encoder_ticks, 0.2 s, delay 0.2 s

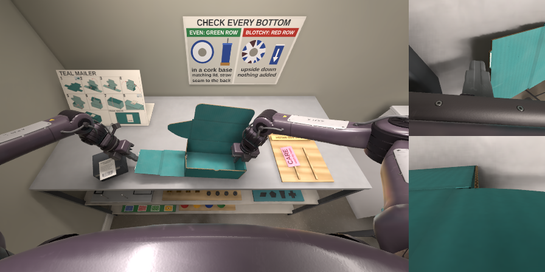R joints 75 41 -107 91 -56 -6 136, 463 -157 32, 0 17 -99, 3 -99 -17, 9. L joints 71 66 -98 86 -56 17 104, 456 317 67, -1 -41 -91, -10 -91 41, 0. Torso joints 828. Base. Head 0 54. Camera 129 1 708, 58 0 -82, 0 -100 0
2901,2514,835,3083,1411,1985,3595,9,2853,2796,936,3027,1407,2237,3233,0,828,0,0,2048,2048,2668

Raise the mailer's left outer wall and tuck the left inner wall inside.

2904,2508,834,3083,1403,1979,3603,7,2846,2824,952,3084,1415,2230,3272,6,828,0,0,2048,2047,2668
